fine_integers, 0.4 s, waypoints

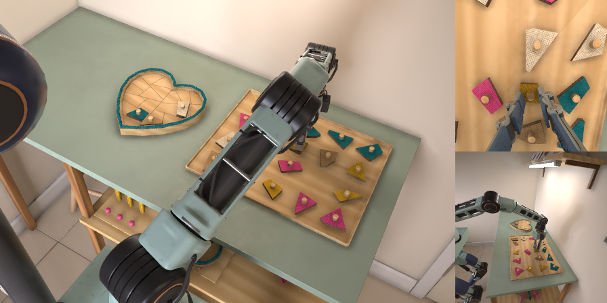R 674 -27 41, 0 0 -100, 95 31 0, 26. Base. Camera -196 -251 974, 58 30 -75, 50 -87 4
67376,-2668,4108,18457,25391,-9,2579,0,0,0

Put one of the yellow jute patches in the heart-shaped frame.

67386,-2639,3728,18451,25383,2,0,1,-1,0
